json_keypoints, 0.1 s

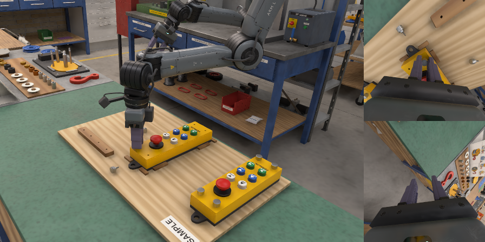R 488 -117 183, 52 15 -84, 77 35 53, 38. L 427 448 74, 0 0 -100, 5 -100 0, 16. Base. Camera 239 1216 565, 7 -88 -47, -99 -10 5
{"right": {"points": [426.6, -135.3, 284.7, 466.0, -127.2, 168.1, 510.7, -107.2, 198.9]}, "left": {"points": [426.3, 448.2, 193.6, 427.5, 429.8, 73.6, 425.6, 466.2, 73.6]}, "base": [0.0, 0.0, 0.000]}

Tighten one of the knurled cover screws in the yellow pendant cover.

{"right": {"points": [427.0, -135.1, 284.5, 466.5, -127.0, 167.9, 511.1, -107.1, 198.7]}, "left": {"points": [425.9, 449.1, 193.6, 421.5, 439.7, 73.6, 430.4, 458.0, 73.6]}, "base": [0.1, 0.0, 0.000]}
